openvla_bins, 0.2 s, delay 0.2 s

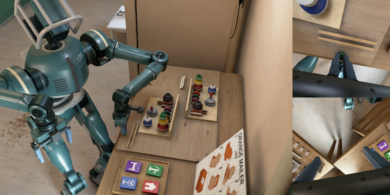R -326 185 1067, 2 76 65, 68 -49 55, 110. L -107 159 1432, 2 76 65, -22 63 -74, 10. Base. Camera 1088, -2 -76 -65

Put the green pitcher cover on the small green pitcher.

128 128 128 128 128 128 255 134 111 121 128 128 128 0 128 128 128
